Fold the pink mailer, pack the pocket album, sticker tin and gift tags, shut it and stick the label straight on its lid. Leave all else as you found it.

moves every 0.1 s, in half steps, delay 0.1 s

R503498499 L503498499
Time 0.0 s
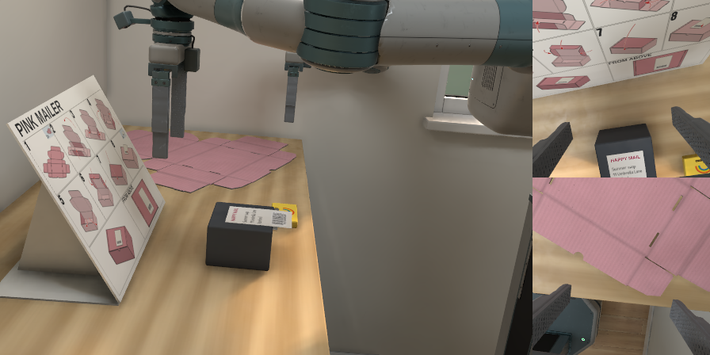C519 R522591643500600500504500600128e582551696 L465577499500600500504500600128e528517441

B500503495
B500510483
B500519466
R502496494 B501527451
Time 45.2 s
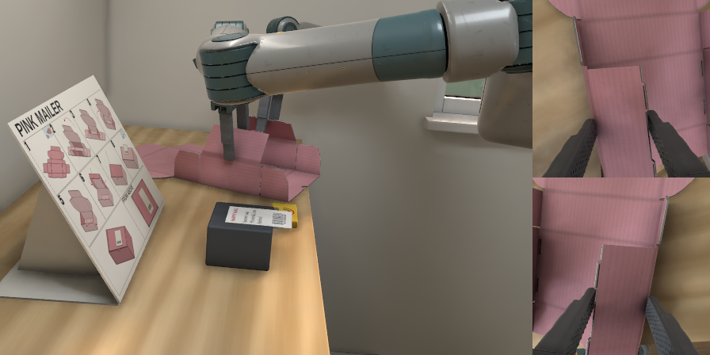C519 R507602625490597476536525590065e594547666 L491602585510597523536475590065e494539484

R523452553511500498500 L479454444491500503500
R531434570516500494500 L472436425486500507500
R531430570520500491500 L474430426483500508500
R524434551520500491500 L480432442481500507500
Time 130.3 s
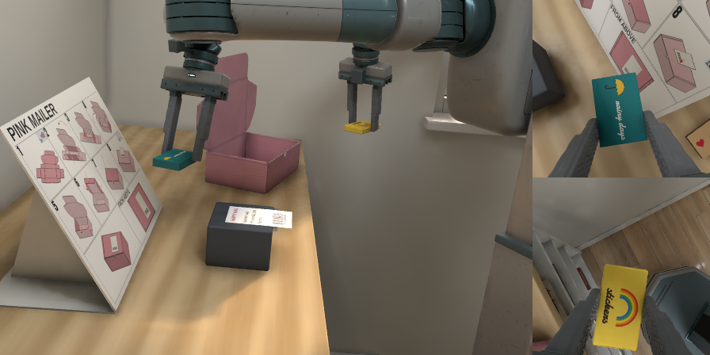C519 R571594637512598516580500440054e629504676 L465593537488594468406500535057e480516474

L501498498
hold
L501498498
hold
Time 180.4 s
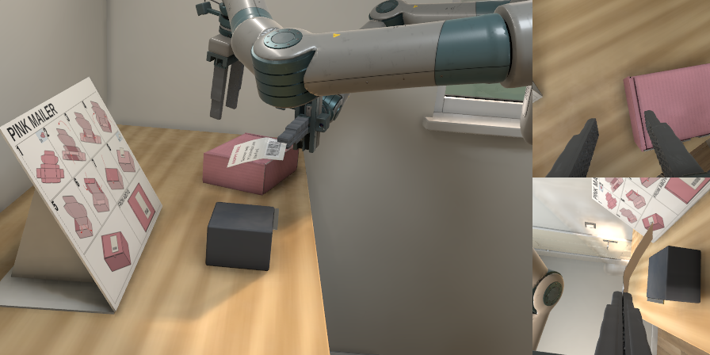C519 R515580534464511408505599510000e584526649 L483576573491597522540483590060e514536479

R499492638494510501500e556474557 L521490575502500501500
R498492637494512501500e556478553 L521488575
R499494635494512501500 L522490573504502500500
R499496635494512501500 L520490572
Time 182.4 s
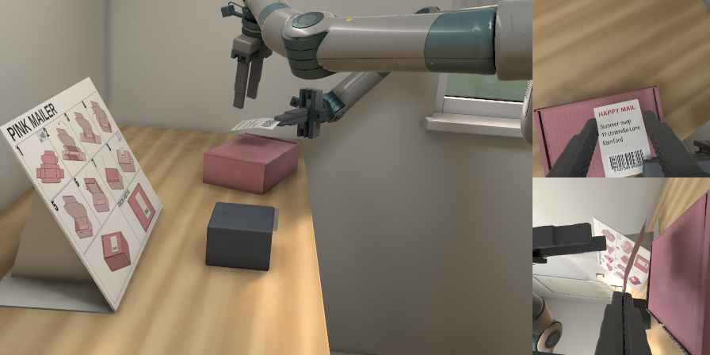C519 R514589614443501418503600499000e614529672 L493579616492596525540480589060e526531520

R499498494 L500498493
hold
hold
hold
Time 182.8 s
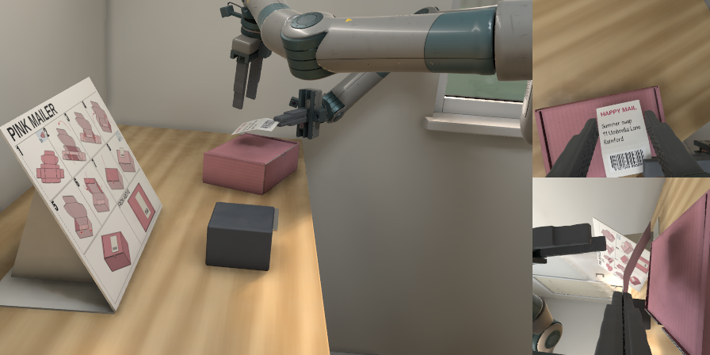C519 R514589614444501417503600499000e614529672 L492579615492596525540480589060e526531519

hold
R500506496519502493500
R499514494532502487500
R500518496531500489500
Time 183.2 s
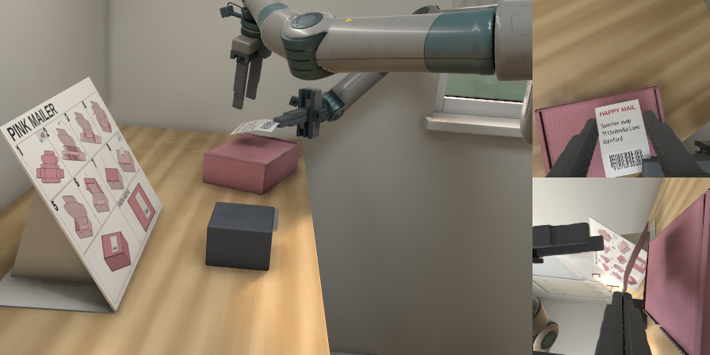C519 R513590614443506418505600504000e614528672 L492579616492596525540480589060e526531519

R502520497
R502516497
hold
R501500498
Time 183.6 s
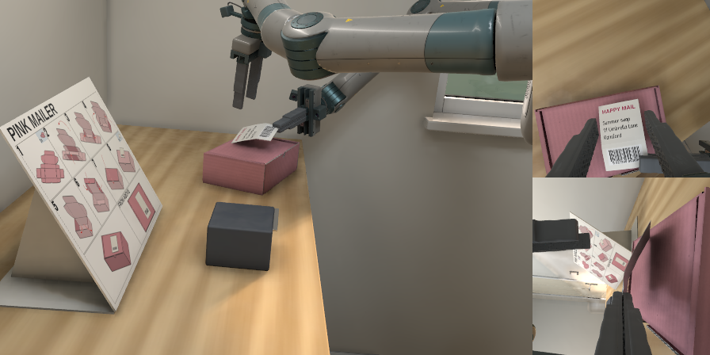C519 R513593613444517419509599514000e613522673 L492579615492596525540480589060e526531519

hold
hold
hold
hold
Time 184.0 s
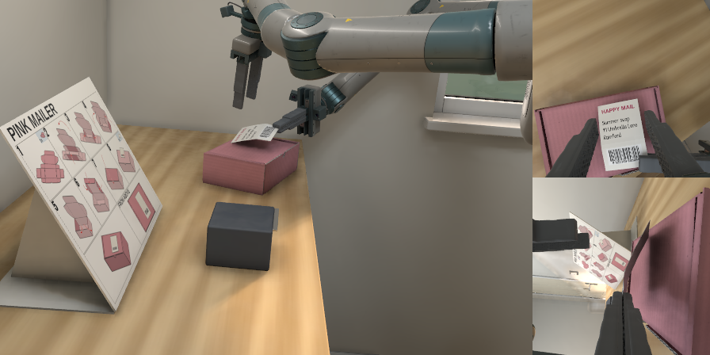C519 R513593614444517419509599514000e613523673 L492579615492596525540480589060e526531519

hold
R502496497
hold
hold
R502498497
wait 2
R502498497488500504500
R502498497475500510500
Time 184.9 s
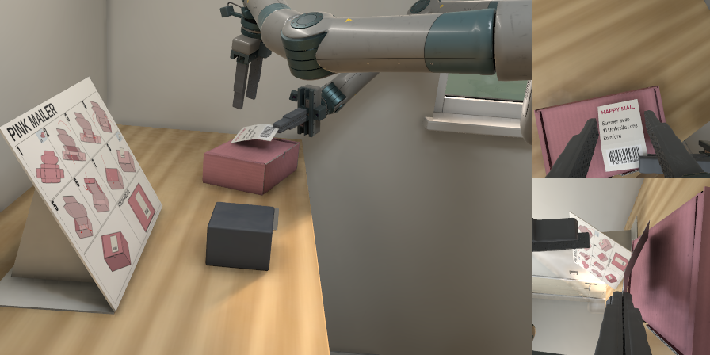C519 R514593613444517419509599514000e613522673 L492579615492596525540480589060e526531519

R502502497465500513500e489578481
R501500498467502514500
R501498498477502509500
hold
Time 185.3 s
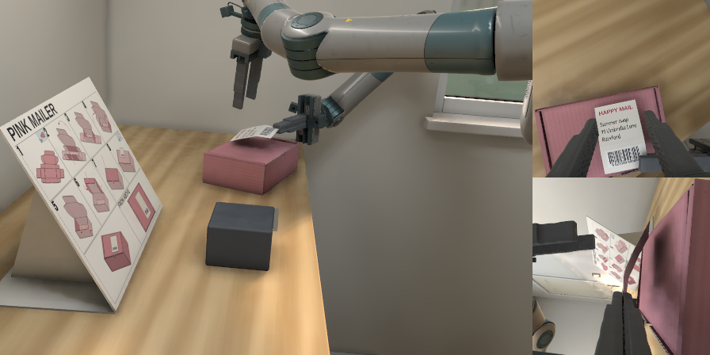C519 R514594613443500418503600497000e612533671 L492579616492596525540480589060e526531519

R502496497496500502500
hold
hold
R504498498 L488526500500500500460
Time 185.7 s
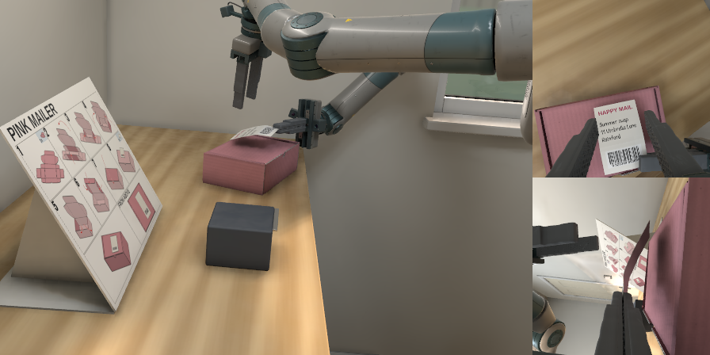C519 R514593613443494418501600492000e612536670 L492579615492596525540480589060e526531519

R507500500500498500500 L476554504503498499460
R510506499 L477574502503498499460
R508516498500498500500 L488572500502498501473
R506520494 L499568497e509528508
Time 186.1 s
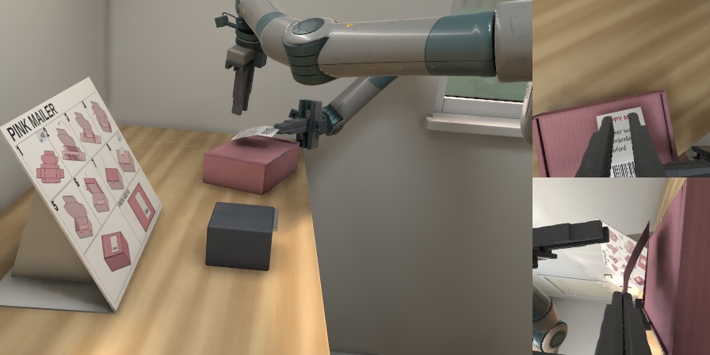C519 R514594614444494418501600492000e612537670 L489586616493596526540479589018e527534520

R506520494 L502562497
R505512496 L502554497
R505506496 L502548497
L502540497
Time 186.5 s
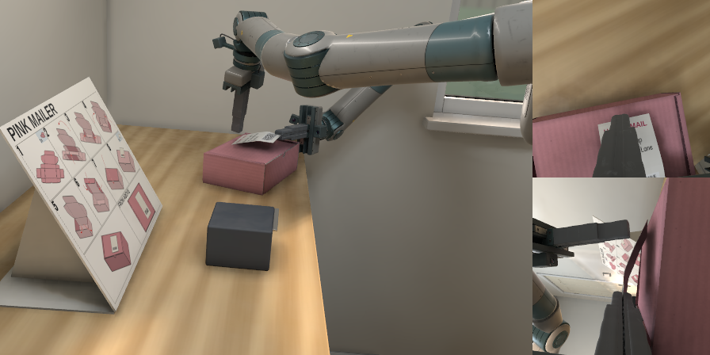C519 R515598614444494417501600492000e612539669 L489598616492596526539479590000e528540520

L502534497
L502522497
L500512496500500500500
hold
